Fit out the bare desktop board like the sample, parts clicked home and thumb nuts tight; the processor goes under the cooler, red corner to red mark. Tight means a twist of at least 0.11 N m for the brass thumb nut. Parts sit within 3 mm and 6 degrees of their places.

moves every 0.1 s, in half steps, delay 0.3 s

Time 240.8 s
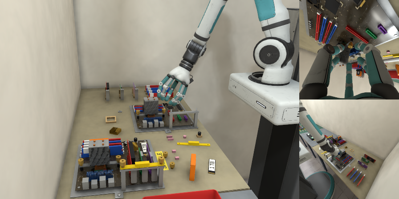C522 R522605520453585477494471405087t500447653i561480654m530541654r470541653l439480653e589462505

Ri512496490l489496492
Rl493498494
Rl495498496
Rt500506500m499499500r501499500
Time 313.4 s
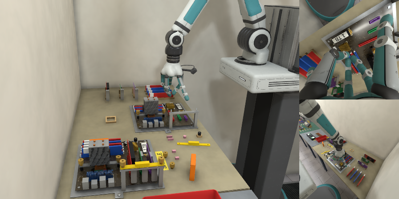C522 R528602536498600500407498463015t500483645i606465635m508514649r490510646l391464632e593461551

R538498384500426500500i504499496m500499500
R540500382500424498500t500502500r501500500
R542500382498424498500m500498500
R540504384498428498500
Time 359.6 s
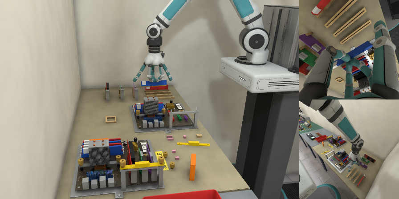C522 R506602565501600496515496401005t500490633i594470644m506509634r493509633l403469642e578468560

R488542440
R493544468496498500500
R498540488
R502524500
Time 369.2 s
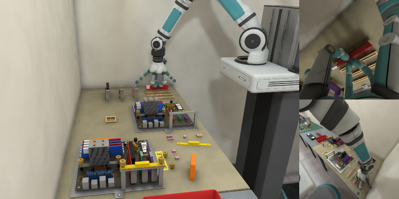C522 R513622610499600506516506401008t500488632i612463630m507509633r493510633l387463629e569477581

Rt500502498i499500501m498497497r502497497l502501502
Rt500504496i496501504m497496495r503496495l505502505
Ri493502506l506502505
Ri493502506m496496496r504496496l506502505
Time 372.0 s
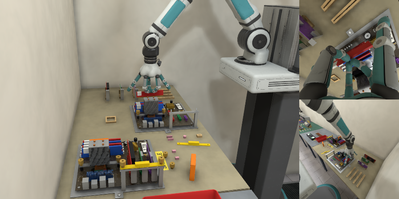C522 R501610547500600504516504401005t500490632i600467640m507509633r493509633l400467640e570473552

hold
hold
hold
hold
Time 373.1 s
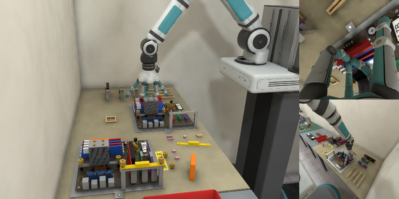C522 R500615545500600504516504401005t500490632i600467640m507509633r493509633l400467640e567475551

R500506502494498508500
R502508502496498506500
R502508502
R502506502
R500504502
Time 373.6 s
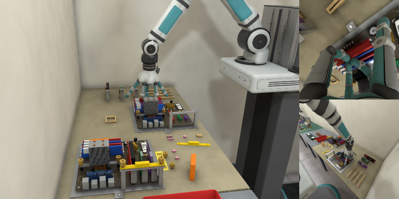C522 R500616545496600501517502401005t500490632i599467640m507509633r493509633l400467640e567475552

R502500502
R504498502
R506498502
R506500502
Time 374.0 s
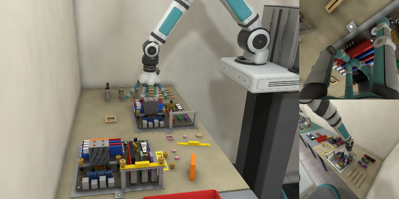C522 R500618545496600501517502401005t500490632i599467640m507509633r493509633l400467640e566476552

R502500502500500498500
R500502500500500496500
R498502500502500496500
R500504502502500496500
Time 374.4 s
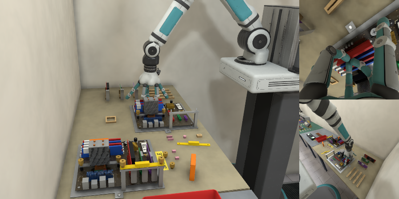C522 R501618545496600501517502401005t500490632i599467640m507509633r493509633l400467640e566476552

hold
hold
hold
hold
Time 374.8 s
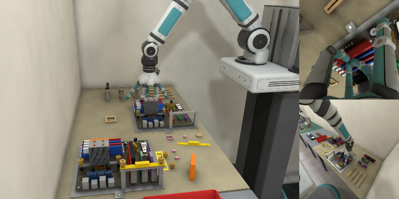C522 R500618545499600502517502401005t500490632i599467640m507509633r493509633l400467640e565477551

hold
R502496502
R502490502
R502486502
R502486502
R502486502
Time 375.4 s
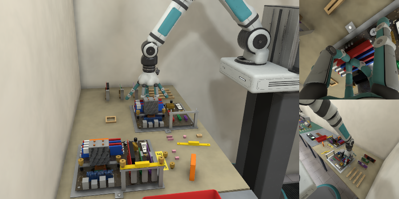C522 R500618545499600502517502401005t500490632i599467640m507509633r493509633l400467640e566476551

R500488500
R500492500
hold
R502498502
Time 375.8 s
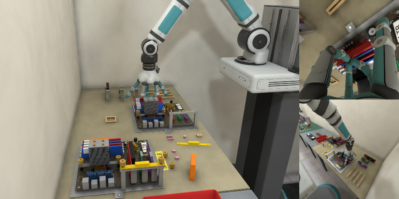C522 R500615546499600502517502401005t500490632i599467640m507509633r493509633l400467640e567475552

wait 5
Rm497497498r505495495
hold
hold
R500506500494500502500r503496497
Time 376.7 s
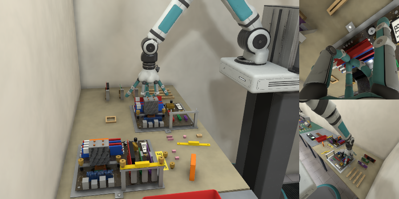C522 R500614545499600502517502401005t500490632i599467640m507509633r493509633l400467640e568475552

R498512500488502504500t500505497m496496496
R500512502492502504500
R502508502
R502506500
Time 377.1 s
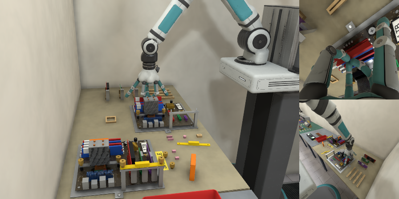C522 R500616545498600499517499401005t500490632i599467640m507509633r494509633l400467640e567475553

R502504500
hold
R504498502
R506498502
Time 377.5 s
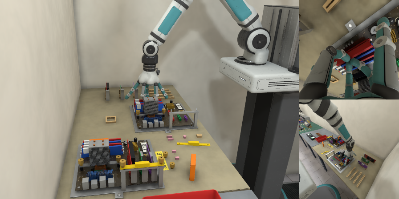C522 R500618545497600497516497401005t500490632i599467640m507509634r494509633l400467640e566476553

hold
R502500502500500498500
R500502502500500496500
R500502502500500494500
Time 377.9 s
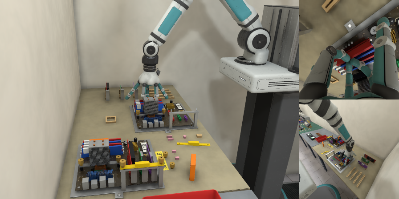C522 R501618545497600497516497401005t500490632i599467640m507509634r494509633l400467640e566476553

R500502502
R500500502500500498500
hold
hold
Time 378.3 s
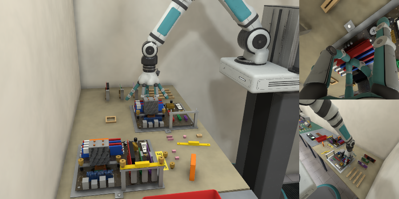C522 R500618545500600497516497401005t500490632i599467640m507509633r494509633l400467640e565477553

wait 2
Rt500502498m498497498r502497498
Rt500500499m500499500r500499500
Rt500499500m500501500r500501500
Rt500499500m501501500r499501500
Rt500499500m501502500r499502500
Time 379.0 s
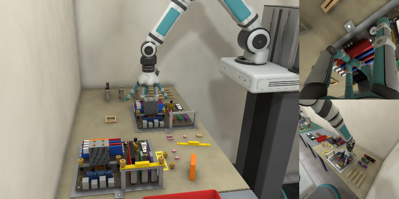C522 R500618545501600497516497401005t500490632i599467640m507509633r494509633l400467640e565477553

Rt500498500i506498495m501502500l494498496
Ri510497492l494498495
Ri508498494r500501500
R502494500i506498495l496499497
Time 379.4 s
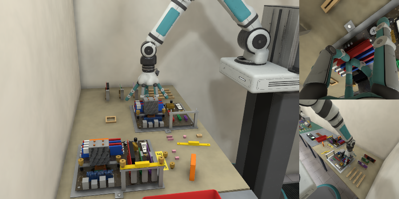C522 R500619545501600497516497401008t500489632i600467640m507510633r492510633l399467639e565477553

R502484500r500501500l495498496
R502482502t500503501i504499496m497497500r502497500l489497491
Rt500505501m497496500r503496500
R500498502t500505500m496495499r503496499
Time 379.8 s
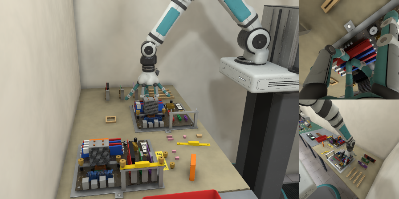C522 R500617545501600497516497401010t500487632i608465633m508510633r492510633l396466637e565476553

Rt500506499m496495500r504495500l497499497
R500502500502500500500t500503498m497498498r503498498
R502506502506500502500t500510492i501499499m493492491r508492492l501500501
R502510502t500508494i494502505m494494493r506494493l508502506
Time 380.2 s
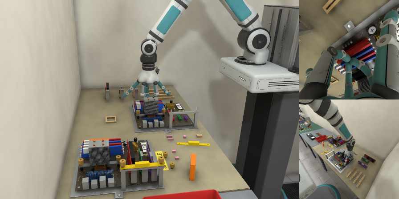C522 R500616545501600497516497401001t500493633i609465633m506506634r493506634l389464631e566476553

R502510502t500502499i491503507m496498498r504498498l508503507
R500510504i494502505l506502505
R500512504i499501501l504501503
R500518504t500501499i501500499m497499499r503499499l499500499
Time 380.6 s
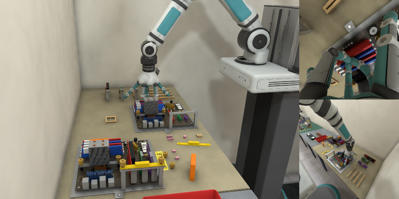C522 R500618545500600500516500401000t500495632i605466636m506505633r494505633l395466636e565477552

R502522504i503499498m497499499l497499498
R502524504r502500499l498499498
Rt500510493i505498496m492493493r507493493
Rt500517485i503499498m487486486r512487486l501500501
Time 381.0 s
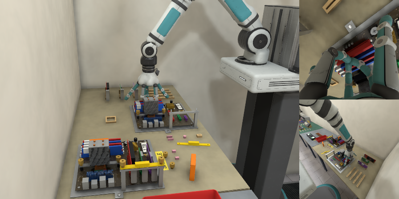C522 R500619545499600500516500401000t500494631i602467639m507505631r494505631l396466637e564477552

Rt500521480i499500500m484482481r515483481l505502504
R500518506i497501502l506502504
Ri495502504l503501502
Rt500520479i494502504l503501502
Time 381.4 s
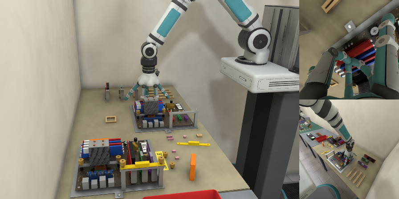C522 R500619545500600500516500401000t500496630i604466637m506505630r495505630l397466637e564478552

Rl504501502
Ri498501501
Ri497501502l503501502
Ri496501502l504501502
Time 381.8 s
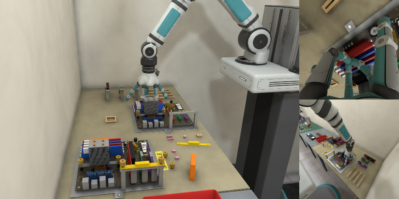C522 R500619545500600500516500401000t500496630i598468641m506505631r495505631l402468641e564478552

hold
Rl502501501
Ri497501501l502501501
R500502504l502501501
R502474502500498500500i497501501
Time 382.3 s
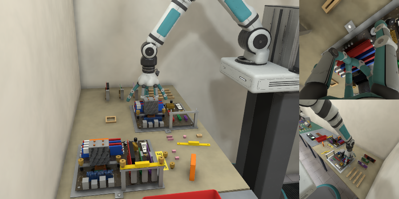C522 R500619545500600500516500401000t500496630i593470643m506505631r495505631l408470644e564478552

R506442490500494502500t500517482i501500500m486485483r512485483l499500499
R511422472500490502500t500505491i510497494m494496492r505495492l490497494
R518428445500484500500t500489500i516495490m503508499r496508499l484495490
R525442419500480498500t500483502i516495489m506513501r493513501l484495489
R528460401500476498500t500486503i512496491l487496490
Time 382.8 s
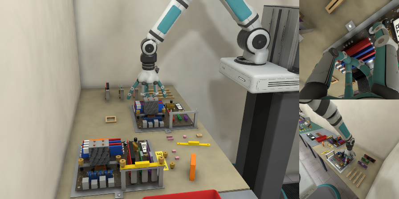C522 R500611543499600500519500402000t500496631i592470644m506504632r495504632l409470644e571472551

R532474391500472500500i508497493l492497493
R534486387500470500500
R534494385498468500500l498499498
R534498385498466500500
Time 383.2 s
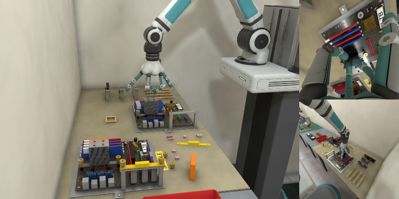C522 R506600524500600500535500406022t500480632i609465632m511515632r489516632l390465632e579468544

R534500387498464500500
R534500387498464498500
R534498385498464498500
R534498387500464500500
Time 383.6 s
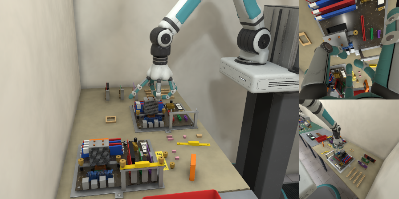C522 R513599498499600501558501418025t500479632i612463629m512517633r488517632l388463629e581469534

R534498387500464500500
R534498387498464500500
R534500387498466500500
R534500387498468500500
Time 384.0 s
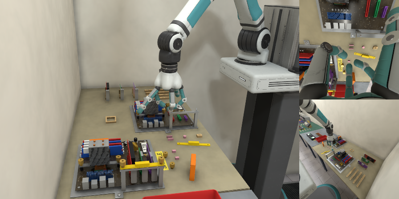C522 R520599472500600501578501437026t500479632i612463629m512517633r488517632l388463629e582474522

R534500385498470500500
R534502387498472498500
R534508389498474498500
R530514399498478500500
